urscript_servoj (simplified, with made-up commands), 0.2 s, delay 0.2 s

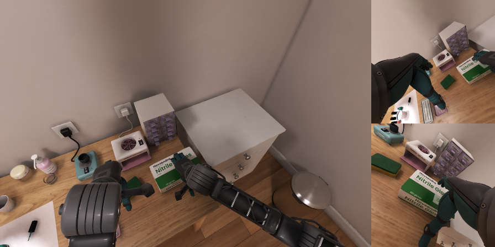R joints 5 24 -29 116 3 -77 36, 482 -153 91, 0 0 -100, 100 1 0, 96, tips 15 -36 106, 21 129 107, 4 131 108, -13 131 104. L joints 23 -4 -32 125 -12 -115 25, 458 44 304, 0 0 -100, -100 0 0, 96, tips 15 12 123, 21 -106 124, 4 -106 125, -13 -107 122. Torso joints 464. Base. Camera 227 -35 793, 56 -29 -78, -46 -89 0
right: servoj([0.0954, 0.4205, -0.5091, 2.0225, 0.0537, -1.3380, 0.6220])
right: rq_move(0)
right: set_thumb([0.015, -0.036, 0.106])
right: set_index([0.021, 0.129, 0.107])
right: set_middle([0.004, 0.131, 0.108])
right: set_ring([-0.013, 0.131, 0.104])
left: servoj([0.4086, -0.0782, -0.5614, 2.1860, -0.2114, -2.0152, 0.4445])
left: rq_move(0)
left: set_thumb([0.015, 0.012, 0.123])
left: set_index([0.021, -0.106, 0.124])
left: set_middle([0.004, -0.106, 0.125])
left: set_ring([-0.013, -0.107, 0.122])
set_torso([0.464])
set_base([0.000, 0.000, 0.0000])

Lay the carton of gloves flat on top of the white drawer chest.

right: servoj([0.1375, 0.4070, -0.5063, 1.9714, 0.0741, -1.3267, 0.6017])
right: set_index([0.021, 0.130, 0.108])
right: set_ring([-0.013, 0.130, 0.104])
set_base([0.000, 0.000, 0.0001])
